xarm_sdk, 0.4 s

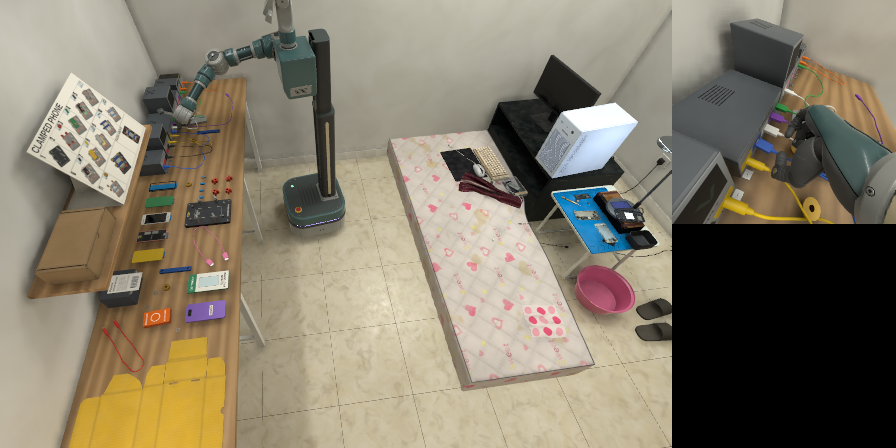R 684 -117 50, 38 -12 -92, -12 -99 7, 13, tips 17 27 106, 17 67 108, 6 44 74, -10 40 66, -22 39 60. Base. Camera 262 1647 1305, -15 -58 -80, -97 26 -1
arm.set_servo_cartesian([684.1, -117.4, 50.3, 175.4, -23.2, -5.3])
arm.set_gripper_position(117)
arm.move_thumb(17.2, 27.4, 106.5)
arm.move_index(17.2, 67.2, 107.7)
arm.move_middle(6.1, 43.9, 74.3)
arm.move_ring(-10.1, 40.1, 65.8)
arm.move_little(-21.7, 39.2, 59.8)
base.move(0.0, 0.0, 0.0)

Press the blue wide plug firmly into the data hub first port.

arm.set_servo_cartesian([687.0, -115.3, 46.8, 176.0, -23.2, -5.5])
arm.set_gripper_position(113)
arm.move_thumb(17.2, 27.8, 106.0)
arm.move_index(17.2, 66.0, 107.2)
arm.move_middle(5.7, 43.9, 74.7)
arm.move_ring(-10.1, 40.0, 65.8)
arm.move_little(-21.4, 39.3, 59.9)
base.move(0.1, 0.0, 0.0)
